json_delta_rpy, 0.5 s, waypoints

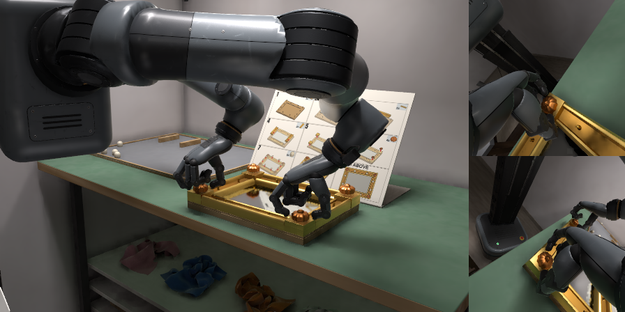R 474 -212 48, -1 1 -100, -55 84 1, 25, tips 17 18 108, 27 75 109, 6 44 74, -13 41 66. L 386 42 48, 0 1 -100, 99 -17 0, 26, tips 17 -17 108, 27 -75 109, 6 -44 75, -13 -40 67. Base. Camera -112 -860 393, 53 81 -25, 84 -55 1

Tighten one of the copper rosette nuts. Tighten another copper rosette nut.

{"right": {"position": {"x": -6.0, "y": 0.3, "z": -0.3}, "rotation": {"roll": -0.3, "pitch": 0.3, "yaw": 64.6}, "grip": 0.27, "thumb": {"thumb_x": -0.4, "thumb_y": 0.1, "thumb_z": 0.2}, "index": {"index_x": -0.1, "index_y": 0.2, "index_z": 0.1}, "middle": {"middle_x": 0.0, "middle_y": 0.1, "middle_z": -0.1}, "ring": {"ring_x": 0.0, "ring_y": -0.1, "ring_z": 0.8}}, "left": {"position": {"x": 4.4, "y": 1.3, "z": -0.1}, "rotation": {"roll": 0.1, "pitch": 0.5, "yaw": 64.7}, "thumb": {"thumb_x": -0.1, "thumb_y": 0.0, "thumb_z": 0.5}, "index": {"index_x": -0.4, "index_y": -0.1, "index_z": -0.1}, "middle": {"middle_x": 0.0, "middle_y": 0.0, "middle_z": 0.1}, "ring": {"ring_x": 0.0, "ring_y": 0.0, "ring_z": 0.1}}}
